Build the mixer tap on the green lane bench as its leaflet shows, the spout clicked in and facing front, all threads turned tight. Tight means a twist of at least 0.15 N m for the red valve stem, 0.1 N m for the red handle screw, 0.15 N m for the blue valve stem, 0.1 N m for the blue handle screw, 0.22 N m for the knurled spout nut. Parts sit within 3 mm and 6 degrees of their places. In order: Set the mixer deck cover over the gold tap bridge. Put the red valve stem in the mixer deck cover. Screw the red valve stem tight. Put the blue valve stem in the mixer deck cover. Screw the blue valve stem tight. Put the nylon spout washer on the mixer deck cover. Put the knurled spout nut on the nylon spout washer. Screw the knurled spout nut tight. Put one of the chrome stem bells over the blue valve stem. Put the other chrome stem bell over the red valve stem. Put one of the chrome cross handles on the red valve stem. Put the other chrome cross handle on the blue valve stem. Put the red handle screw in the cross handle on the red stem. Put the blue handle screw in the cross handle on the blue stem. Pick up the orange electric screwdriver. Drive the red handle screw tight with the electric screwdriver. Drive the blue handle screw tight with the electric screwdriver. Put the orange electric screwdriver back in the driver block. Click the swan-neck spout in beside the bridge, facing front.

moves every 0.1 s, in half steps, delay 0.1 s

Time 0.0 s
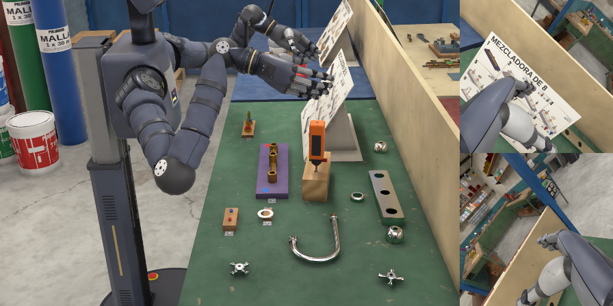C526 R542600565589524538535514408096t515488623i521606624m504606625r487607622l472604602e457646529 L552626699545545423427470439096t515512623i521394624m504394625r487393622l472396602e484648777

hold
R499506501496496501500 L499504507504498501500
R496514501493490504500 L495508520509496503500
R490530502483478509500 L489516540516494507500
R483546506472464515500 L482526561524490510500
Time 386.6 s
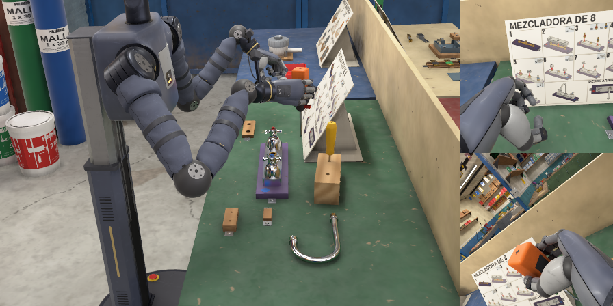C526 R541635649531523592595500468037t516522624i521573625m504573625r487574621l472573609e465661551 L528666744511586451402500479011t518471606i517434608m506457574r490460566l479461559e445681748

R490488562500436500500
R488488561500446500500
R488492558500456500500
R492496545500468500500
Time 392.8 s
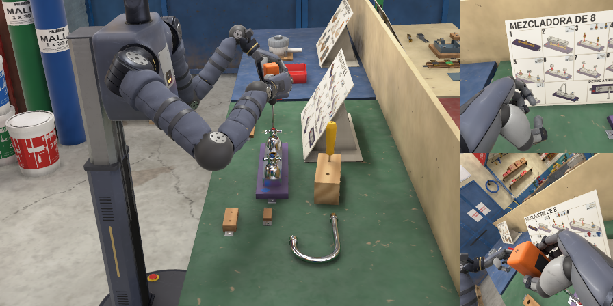C526 R522639672476522594597499525036t516522624i521573625m505573625r487573622l473572609e479642548 L528666744511586451402500479011t518471606i517434608m506457574r490460566l479461559e445681748

hold
hold
hold
R501510499
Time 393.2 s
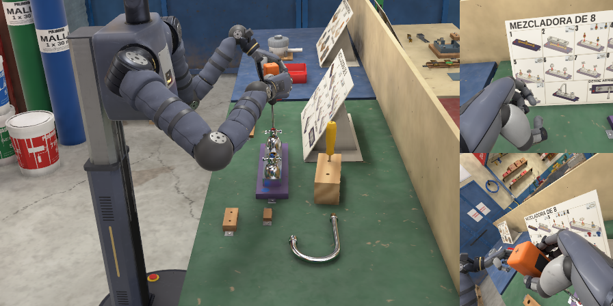C526 R522639672475522594597499525036t516522624i521573625m505573625r488573622l473572609e479642548 L528666744511586451402500479011t518471606i517434608m506456574r490460566l479461559e445681748

hold
hold
hold
hold
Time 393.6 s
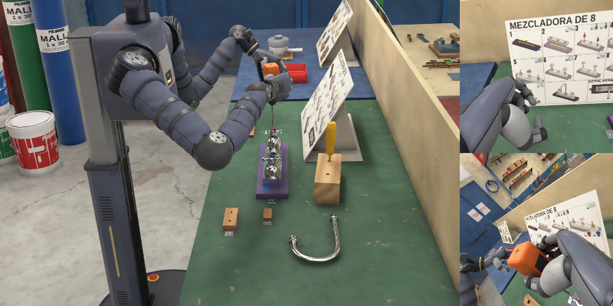C526 R522640672475522594597499525036t516522624i521573625m505573625r488573622l473572609e479642548 L528666744511586451402500479011t518471606i517434608m506456574r490460566l479461559e445681748

R500508500
hold
hold
hold
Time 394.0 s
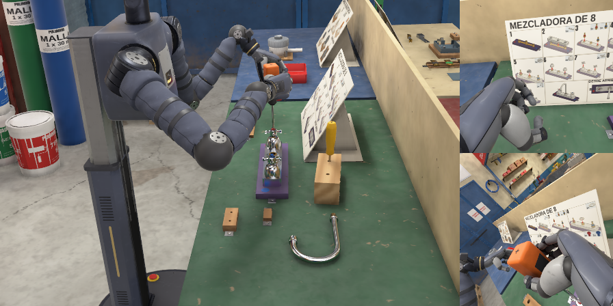C526 R522640672475522594597499525036t516522624i521573625m505573625r488573622l473572609e479642548 L528666744511586451402500479011t518471606i517434608m506456574r490460566l479461559e445681748

hold
R501510499
hold
hold
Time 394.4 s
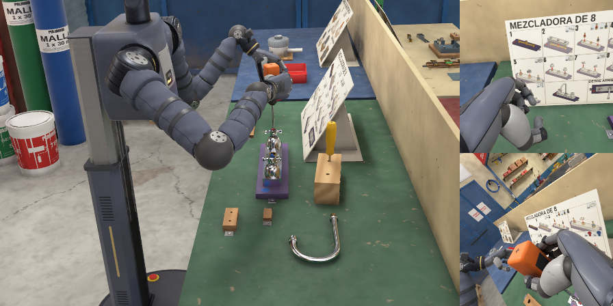C526 R522640672475522594597499526036t516523624i521573625m505574625r488574622l473574609e479641548 L528666744511586451402500479011t518471606i518434608m506457574r490460566l479461559e445681748

Rt497529491m500491498l500497499
hold
hold
R500504500496500501500
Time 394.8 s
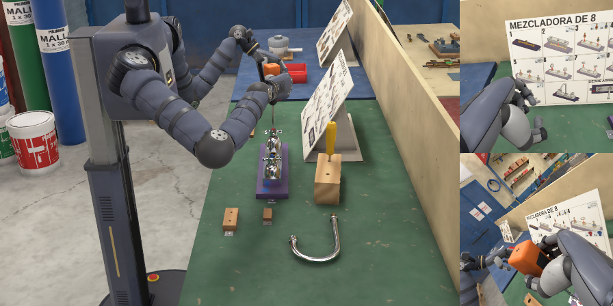C526 R522640672474521594596499527036t516523623i521574626m504575626r488575622l473575609e480640547 L528666744511586451402500479011t518471606i517434608m506456574r490460566l479461559e445681748

R500498500496496501500
R500496500497492500500
R500492500500490500500e523430494
R496492504501490499500e533394501
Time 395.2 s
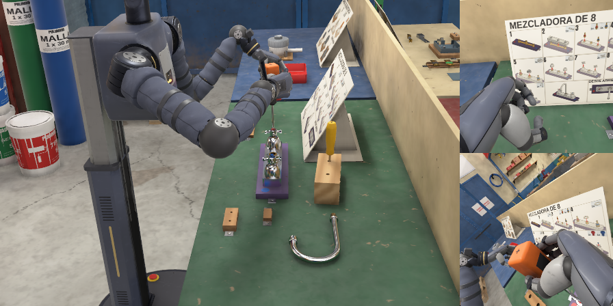C526 R521639673468523592595500533036t514522624i521573626m504574626r487574622l472574609e483633547 L529666744510586451402500479011t518471606i517434608m506456574r490460566l479461559e446681748

R503492500501494499500e535372509
R508492497500496500500t500531490i500482496m501493498l501496500e527374521 Le499500499
R508498494499496499500e520392528
R504498496499492499500t502532490i500484496r500495499l501497500e515422528
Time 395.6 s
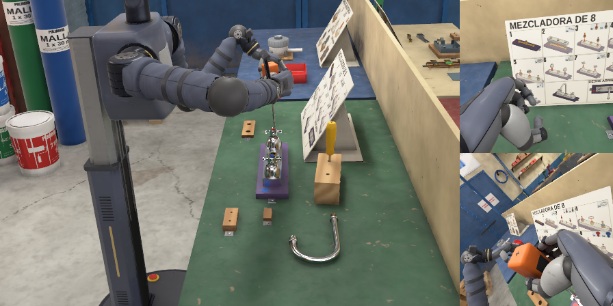C526 R521638673464522590593500537037t513521624i521571625m504573626r487573622l472573609e489608549 L528666744511586451402500479011t518471606i517434608m506456574r490460566l479461559e445681748

R503496497500492500500e510450524
R500492497500494500500e504470513
R499490499e500480506
R499484499e497486500
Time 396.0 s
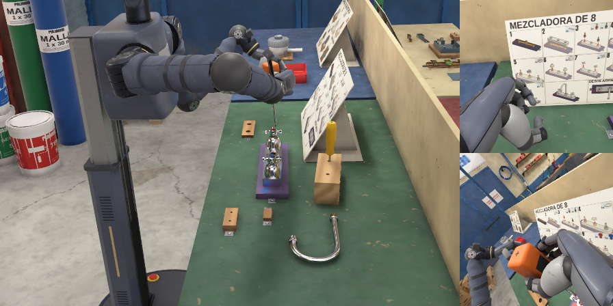C526 R522637672459522589591500542037t513521624i521571626m505573626r487573622l472574609e492596553 L529666744510586451402500479011t518471606i517434608m506457574r490460566l479461559e445681748

R497480500t503532490l500497500e496486499
hold
R500496500
hold
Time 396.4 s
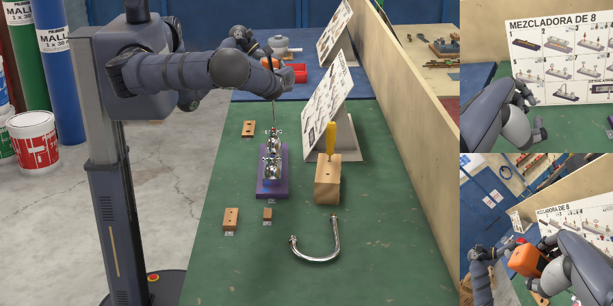C526 R521635672459522589591500542037t513521624i521571626m505573626r487573622l472573609e491593553 L528666744510586451402500479011t518471606i517434608m506457574r490460566l479461559e446681748

Rt504533490m500493498l500497500
R500498497
R501498484500502500500
R504498467
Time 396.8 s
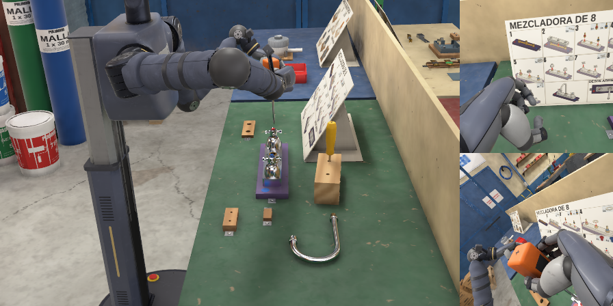C526 R522635672459523589591500542036t515521624i521572626m504573626r487573622l472573609e491593553 L529666744510586451402500479011t518471606i517434608m506456574r490460566l479461559e446681748

R508496438500506500500i499483496l501497500
R513496409500508500500
R515494384500510500500e434484433
R518494372500512500500e423500425
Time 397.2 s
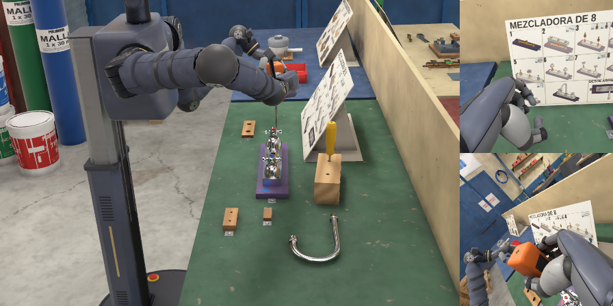C526 R524634657464523590593500537036t515521624i521572626m504573626r487573622l472572609e484589546 L529666744510586451402500479011t518471606i517434608m506457574r490460566l479461559e446681748

R519496371500514500500e418510429
R520496377500512500500e420514439
R517498394500508500500e434522453
R513498415500506500500e447518465
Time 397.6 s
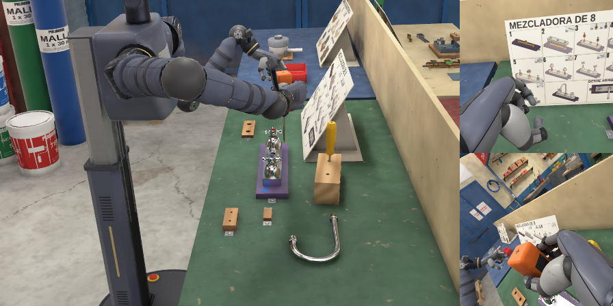C526 R528633630473522594596500528036t516521624i521572626m504573626r487573622l472572609e467591531 L528666744510586451402500479011t518471606i517434608m506457574r490460566l479461559e446682748

R509500442e467512479
R505500466499502501500e479506488
R503498486
R501498496
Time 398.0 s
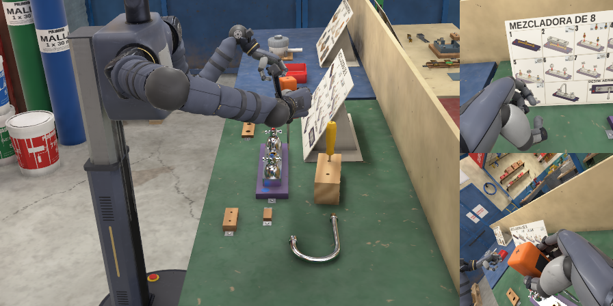C526 R530633619475522594597500525036t516521624i521572626m504573626r487573622l472572609e459594526 L528666744510586451402500479011t518471606i517434608m506457574r490460566l479461559e445681748

hold
hold
R487502504
R472504509e483522489
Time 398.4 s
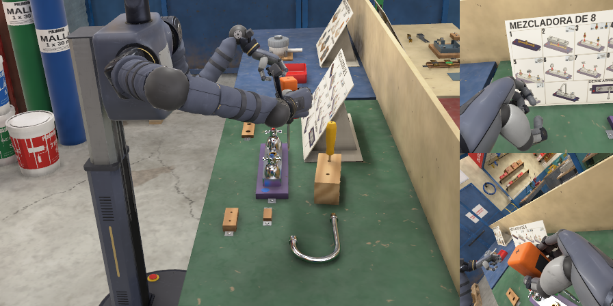C526 R530633619475523594597500526036t516521624i521572626m504573626r487573622l472572609e458594526 L529666744510586451402500479011t518471606i517434608m506456574r490460566l479461559e445681748

R454508513e471526483
R444512515e464520482
R454516513e477514489
R472516509
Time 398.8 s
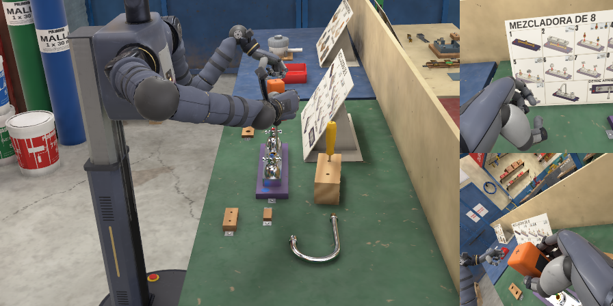C526 R520636622475523594597500525036t516521624i521572626m504573626r487573622l472572609e453598523 L528666744510586451402500479011t518471606i517434608m506457574r490460566l479461559e445681748

R490510504
R497506500
R500502500t501531489i500482495l501497500
hold
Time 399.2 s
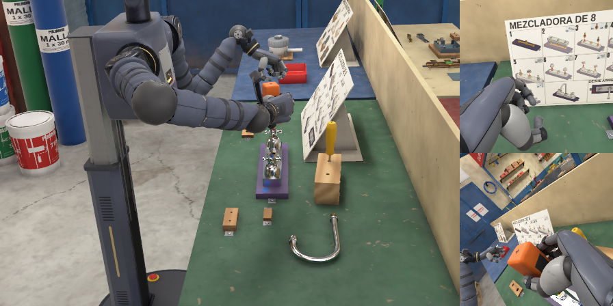C526 R518638622475523594597500526036t516521624i521572626m504573626r487573622l472572609e451599522 L529666744510586451402500479011t518471606i517434608m506457574r490460566l479461559e445681748

hold
hold
R500502500
R500506500
R499508499
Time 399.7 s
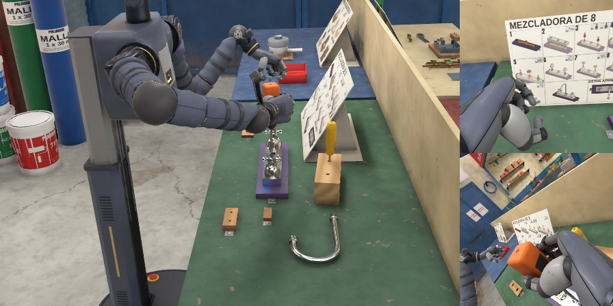C526 R518639622475523594597500526036t516521624i521572626m504573625r487573622l472572609e452600522 L528666744510586451402500479011t518471606i517434608m506457574r490460566l479461559e445681748

R499510499
R500510500500500500500t499531490
R500510500
hold
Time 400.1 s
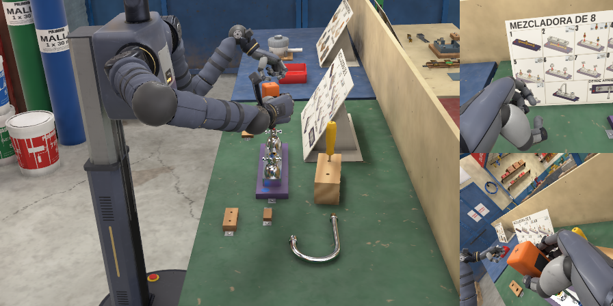C526 R518639623475522594597499526036t517522624i522573626m505573625r487573622l473571609e452600522 L528666744511586451402500479011t518471606i517434608m506456574r490460566l479461559e445681748

R500510497
hold
hold
hold
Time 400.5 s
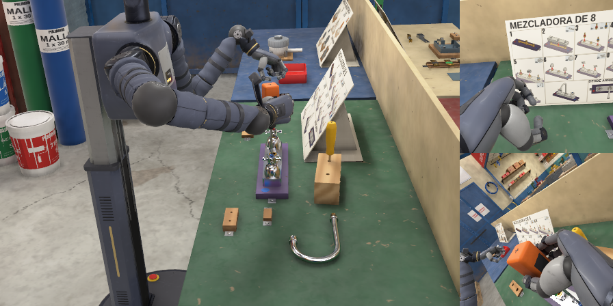C526 R518639622475522594597499526036t517522624i522573626m505573625r487573622l473571609e452600522 L528666744511586451402500479011t518471606i517434608m506456574r490460566l479461559e445681748

Rt497531490
hold
hold
hold
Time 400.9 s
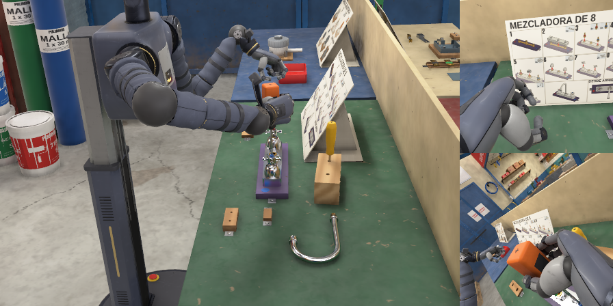C526 R518639622475522594597499526036t517522624i522572626m505573625r487573622l473571609e452600522 L528666744511586451402500479011t518471606i517434608m506457574r490460566l479461559e445681748

R500510500
hold
hold
hold
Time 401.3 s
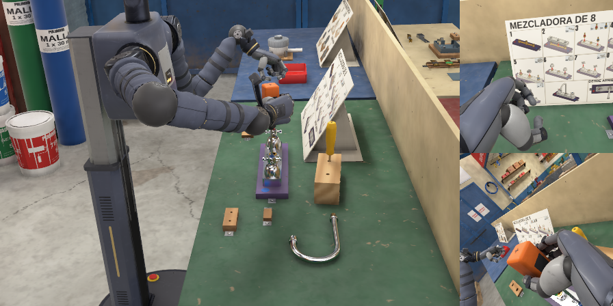C526 R518639623475522594597499526036t517522624i522572626m505573625r487573622l473571609e452601522 L528666744511586451402500479011t518471606i517434608m506456574r490460566l479461559e445681748

R501510499
hold
hold
Rt496531490m500493497
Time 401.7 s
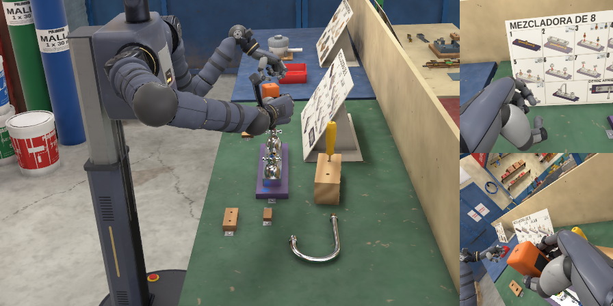C526 R518639623475522594597499526036t517522624i522572626m505573625r487572622l473571609e452601522 L528666744511586451402500479011t518471606i517434608m506456574r490460566l479461559e445681748

hold
hold
hold
hold
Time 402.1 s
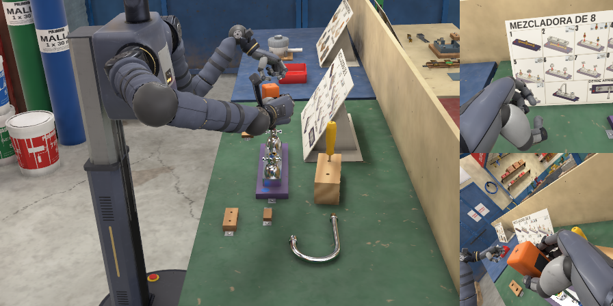C526 R518640623475522594597499526036t517521624i521572626m505573625r487572622l473571609e452601522 L528666744511586451402500479011t518471606i517434608m506456574r490460566l479461559e445681748

R500510497
hold
hold
R501510499
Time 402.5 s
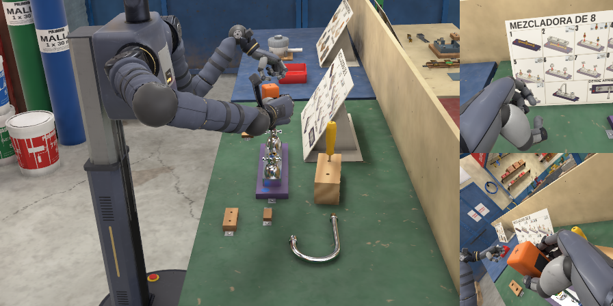C526 R518640622475522594597499526036t517521624i521572626m505573625r487572622l473571609e452601522 L528666744511586451402500479011t518471606i517434608m506457574r490460566l479461559e445681748

hold
hold
Rt495531490m500493498r501495499
hold
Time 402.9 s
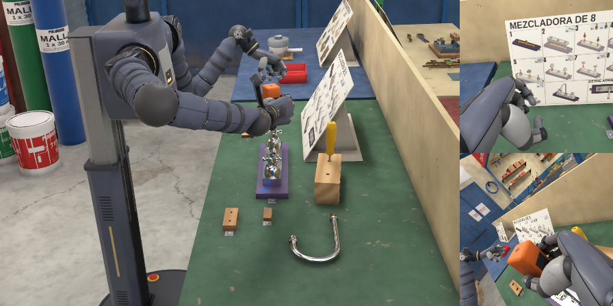C526 R518640622474522594596499527036t516522624i522573626m505574625r487574622l473573609e452601522 L528666744511586451402500479011t518471606i517434608m506457574r490460566l479461559e445681748

Rt496529491i499481495l500496500
hold
R500504500497502500500
R500498500497498500500
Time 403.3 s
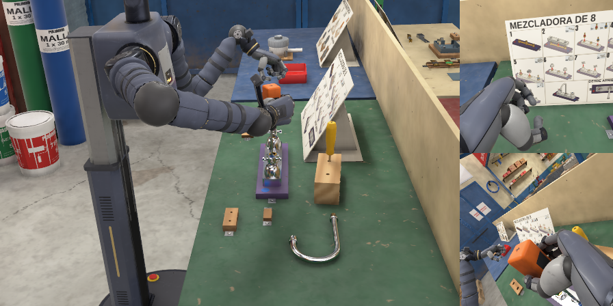C526 R518640622473522594596499528036t516522624i522573626m505574625r488574622l473574609e453601523 L528666744511586451402500479011t518471606i517434608m506457574r490460566l479461559e445681748

R500496500499494501500
R500494500500492500500
R500492500500492500500e506502503
R501494501501494499500
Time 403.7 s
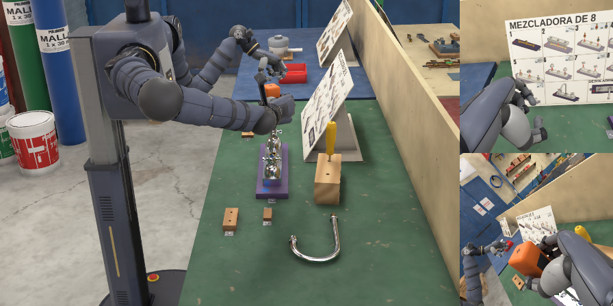C526 R518639622467523592594500534037t514522624i521573626m504573625r488573622l472573609e455598523 L529666744510586451402500479011t518471606i517434608m506457574r490460566l479461559e445681748

R501494501501494499500t500531491
R501496501500492497500
R501498501499492499500
R500498500500492500500
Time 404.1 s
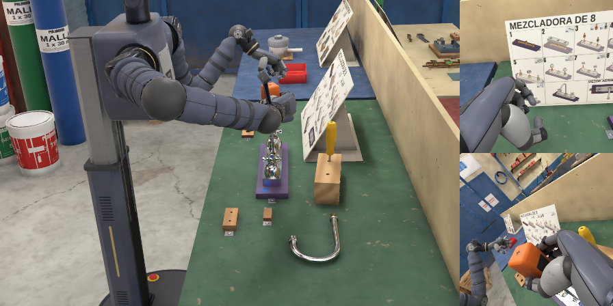C526 R518638622462523590592500539037t513521624i521571625m504573625r488573622l472573609e457599524 L528666744511586451402500479011t518471606i517434608m506456574r490460566l479461559e446681748

R500492500t502532490i500484496
R499488499
R497484500
R499482501
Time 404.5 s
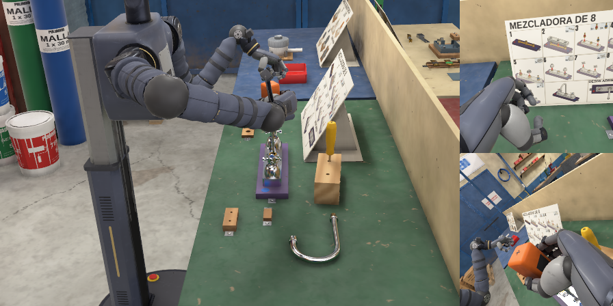C526 R518637622460523589591500541037t513521624i521571625m504573625r488573622l472573609e458597525 L529666744510586451402500479011t518471606i517434608m506456574r490460566l479461559e446681748

R500486500500498500500
hold
Rt503532490r500495499
hold
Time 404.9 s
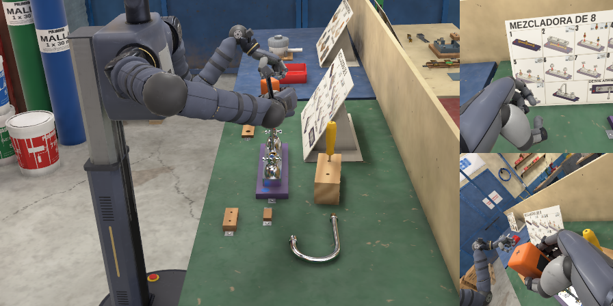C526 R518635622459523588591500542037t513521624i521571625m504573625r488573622l472573609e457596525 L529666744510586451402500479011t518471606i517434608m506457574r490460566l479461559e445681748

R500498500
R510500496500504500500
R521502487500510500500
R541504475500516500500
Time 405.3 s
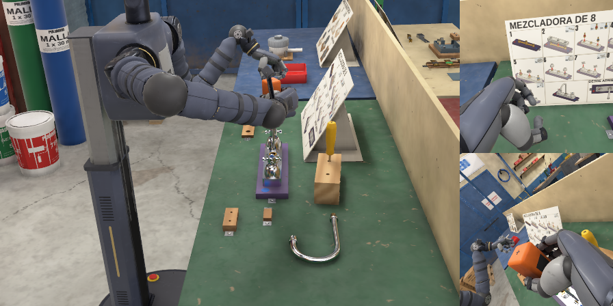C526 R519635622461523589592500540037t514521624i521571625m504573625r488573622l472573609e457596525 L528666744511586451402500479011t518471606i517434608m506456574r490460566l479461559e445681748

R559506465500524500500t504532490m500494499
R579510454500534500500
R591510446500544500500
R595512445500548500500
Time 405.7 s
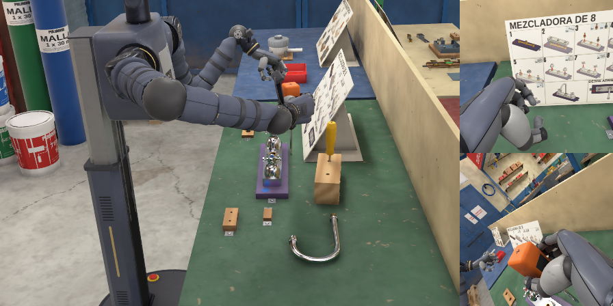C526 R534637613480523595598500521037t515521624i521572626m504573625r488573622l472572609e457599524 L528666744511586451402500479011t518471606i517434608m506456574r490460566l479461559e445681748

R594512446500548500500
R590512448500544500500
R584512451500538500500
R572512461499528499500
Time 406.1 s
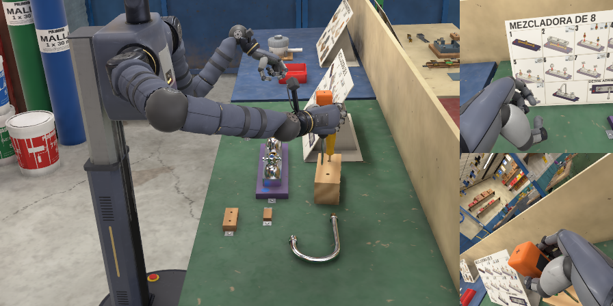C526 R555640602512522597599500488037t515521624i521572626m504573625r488572622l472572609e458605524 L528666744511586451402500479011t518471606i517434608m506457574r490460566l479461559e445681748

R556510471499520499500
R538504481500514500500
R522502488500508500500
R508498494500504500500
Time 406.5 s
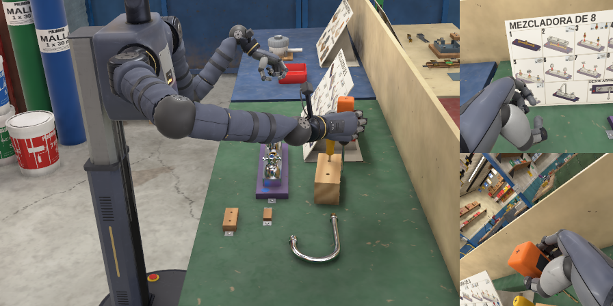C526 R567642595525523594597500475037t515521624i521572626m504573625r488572622l472572609e461610526 L529666744510586451402500479011t518471606i517434608m506456574r490460566l479461559e445681748

R501498499
hold
hold
hold
hold
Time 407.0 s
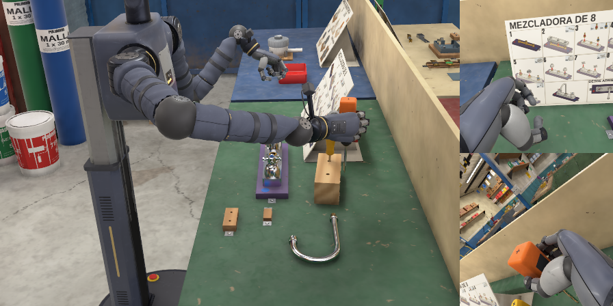C526 R568642595526523594596500474037t515521624i521572626m504573625r488572622l472572609e462610526 L529666744510586451402500479011t518471606i517434608m506457574r490460566l479461559e445681748

R499496501
hold
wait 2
R490500507t503532490r499495499l502497499
R480502517
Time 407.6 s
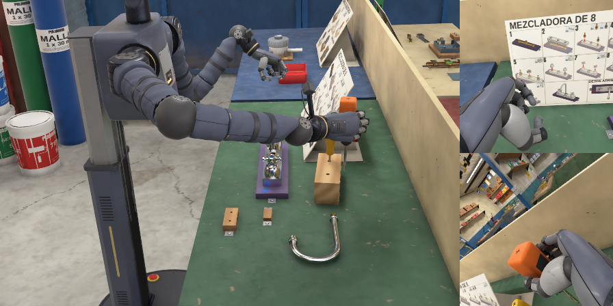C526 R567642595526523594596500474037t515521624i521572626m504573625r488572622l472572609e462610526 L529666744510586451402500479011t518471606i517434608m506457574r490460566l479461559e445681748

R468506533
R460508542
R461514540
R469518532
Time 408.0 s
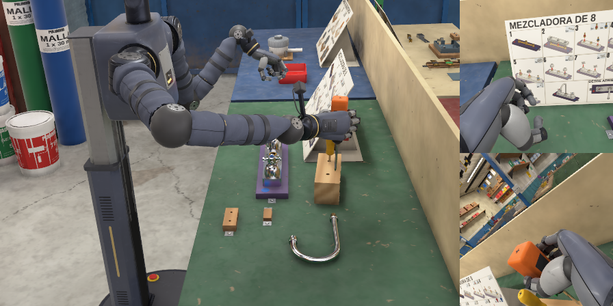C526 R562643601526523594596500474036t516521624i521572626m504572625r487572622l473571609e458616525 L529666744510586451402500479011t518471606i517434608m506456574r490460566l479461559e445681748

R482522516
R492522506
R497516503
R499508501
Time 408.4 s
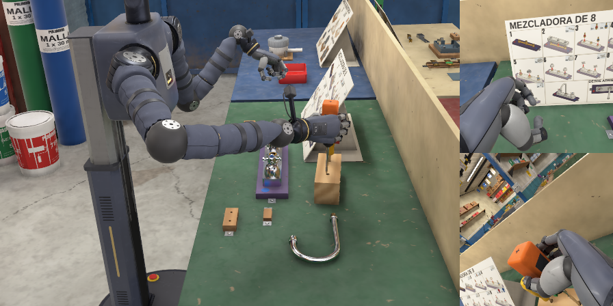C526 R557648606526523594596500474036t516521624i521572626m504572625r487572622l473571609e455624525 L529666744510586451402500479011t518471606i517434608m506456574r490460566l479461559e445681748

R500506500l500498500
hold
hold
R500500500
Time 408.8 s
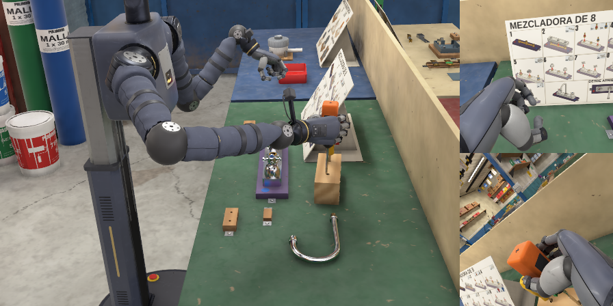C526 R557648606526523594597499474036t517521624i522572626m504572625r487572622l473571609e456625525 L528666744511586451402500479011t518471606i517434608m506456574r490460566l479461559e445681748

R499492499
R499482499
R499470501
R499472501t500532490i499483496r501495499l500498500
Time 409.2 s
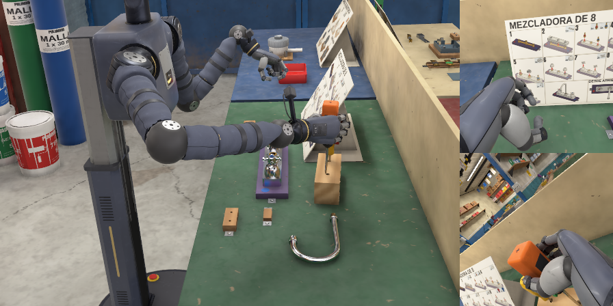C526 R557647605526523594596500474036t517521624i521572626m504572625r486572622l473571609e456623525 L529666744510586451402500479011t518471606i517434608m506457574r490460566l479461559e445681748

R499480501
hold
hold
hold
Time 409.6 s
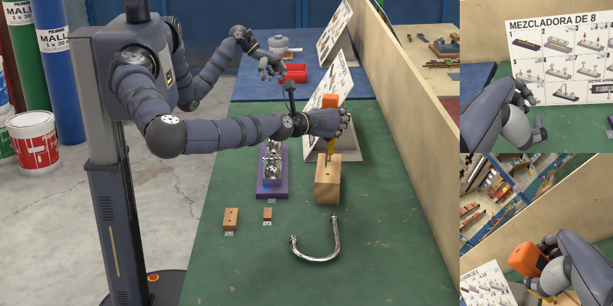C526 R557643606526523594596500474036t516521624i521572626m504572625r487572622l472571609e456621524 L528666744511586451402500479011t518471606i517434608m506457574r490460566l479461559e445681748

hold
R504496493
R511494486
R524492476
